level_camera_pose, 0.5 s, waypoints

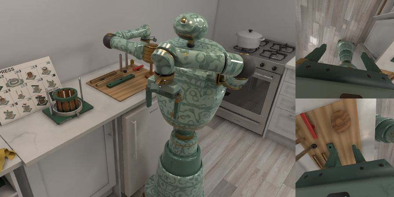R -9 713 1726, -1 100 -1, 73 0 -69, 46. L 63 515 770, 0 100 0, -79 0 61, 110. Base. Camera 894, 1 52 85, 100 -2 0
R498678681499600499573500431046 L516629442500600500421500561110 B500500500

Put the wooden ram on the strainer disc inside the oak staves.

R510682695499600500573501431046
